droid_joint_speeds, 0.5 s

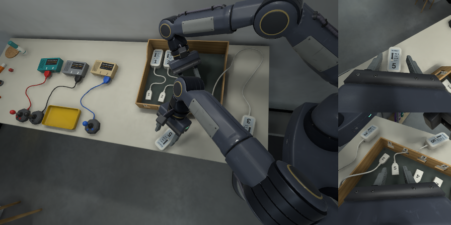R joints 11 59 -6 46 18 104 45, 550 -231 64, -40 60 -69, 84 55 0, 45. L joints -28 72 16 51 109 -85 111, 623 -17 66, 36 51 -78, 82 -58 0, 68. Torso joints 432. Camera 484 75 672, 22 -28 -94, -97 -18 -17

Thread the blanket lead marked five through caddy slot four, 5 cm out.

[0.02, 0.05, 0.00, 0.16, 0.00, -0.20, -0.06, 0.59, 0.05, 0.11, -0.03, 0.03, -0.04, 0.11, 0.09, 0.39, 0.000]
